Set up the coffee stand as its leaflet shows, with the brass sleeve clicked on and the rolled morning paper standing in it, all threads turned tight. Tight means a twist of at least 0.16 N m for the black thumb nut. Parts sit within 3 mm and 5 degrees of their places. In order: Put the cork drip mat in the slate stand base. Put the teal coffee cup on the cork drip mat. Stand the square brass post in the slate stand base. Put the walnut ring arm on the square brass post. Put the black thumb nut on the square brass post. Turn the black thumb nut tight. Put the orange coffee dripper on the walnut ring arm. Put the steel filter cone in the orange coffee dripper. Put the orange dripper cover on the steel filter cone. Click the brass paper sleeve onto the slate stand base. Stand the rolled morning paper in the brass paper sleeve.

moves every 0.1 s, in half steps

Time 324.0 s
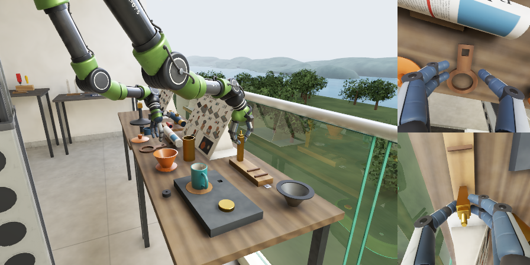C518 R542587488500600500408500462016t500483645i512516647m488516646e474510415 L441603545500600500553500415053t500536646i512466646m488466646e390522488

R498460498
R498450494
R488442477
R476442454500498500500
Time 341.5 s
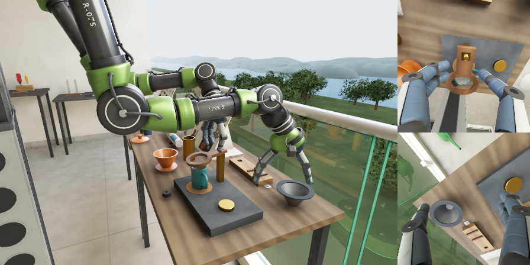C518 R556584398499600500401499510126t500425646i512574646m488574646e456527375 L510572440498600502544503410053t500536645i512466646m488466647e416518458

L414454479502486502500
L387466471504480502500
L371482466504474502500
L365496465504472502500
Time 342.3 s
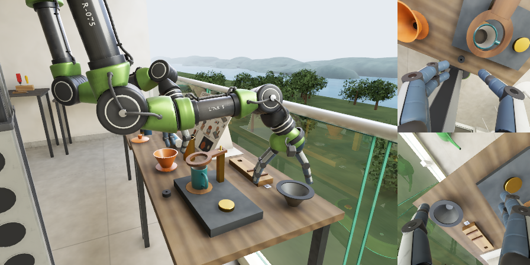C518 R556584398499600500401499510126t500425646i512574646m488574646e456527375 L476573431495600505566507425053t500536645i512465646m488466647e383528457

L443614487502470504500
L461614491502474502500
L475600494502480502500
L484586497502486500500
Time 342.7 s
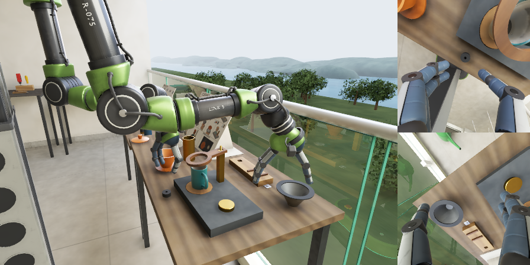C518 R556584398499600500401499510126t500425646i512574646m488574646e456527375 L469590429492600506576510436053t500536645i512465646m488466647e376528459

L490566499502490500500
L494552500502492500500
L496540500
L496530500500496500500
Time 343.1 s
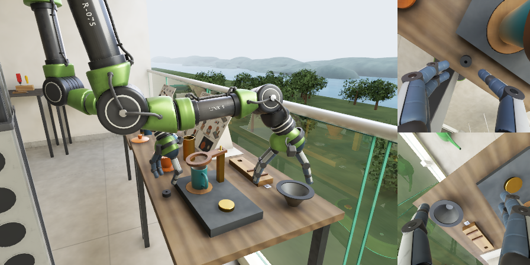C518 R556584398499600500401499510126t500425646i512574646m488574646e456527375 L468600429491599507579511440053t500536645i512465646m488466647e377528458

L496520500
hold
hold
hold
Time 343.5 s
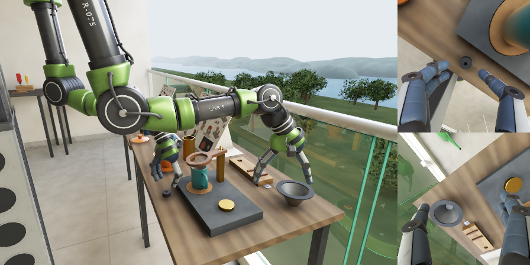C518 R556584398499600500401499510126t500425646i512574646m488574646e456527375 L468602429491599506580511441053t500536645i512465646m488466647e377528458

hold
L500510498t500498500i500501500m500502500
L500522498t500491499i500507499m500507499
L500536498t500498500i500502500m500502500
L500542498t500491498i500508499m500508498
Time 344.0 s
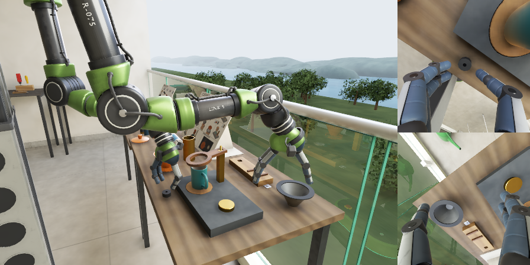C518 R556584398499600500401499510126t500425646i512574646m488574646e456527375 L468605429491599506580511441044t500531645i512469646m488470646e378528458

L498542498500500498500t500502501i500500501m500499501
L498538498t500502501m500499501
L498530500m500497501
L498524500
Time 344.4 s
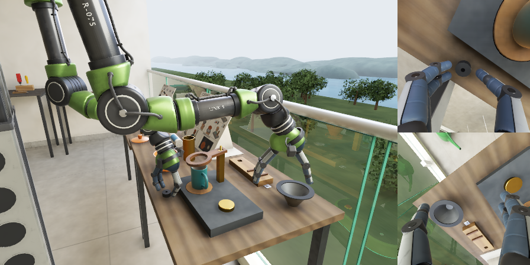C518 R556584398499600500401499510126t500425646i512574646m488574646e456527375 L468611428491599506580511441045t500532646i512470647m488470647e380528458

L498516500
hold
hold
hold
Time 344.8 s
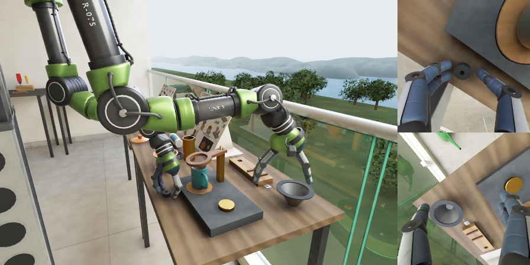C518 R556584398499600500401499510126t500425646i512574646m488574646e456527375 L468614428492599506580510441046t500532646i512469647m488469647e380528457

hold
Lt500495500i500506500m500506500
hold
Lt500495500i500506500m500506500
Lt500495500i500506500m500506500
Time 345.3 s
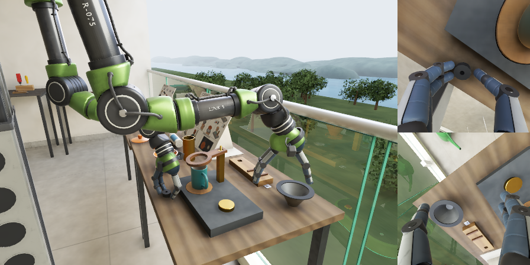C518 R556584398499600500401499510126t500425646i512574646m488574646e456527375 L468614428492599506580510441035t500527646i512475647m488475647e380528457

Lt500495500i500506500m500506500
Lt500495500i500506500m500506500
Lt500495500i500506500m500506500
Lt500499500i500501500m500506500
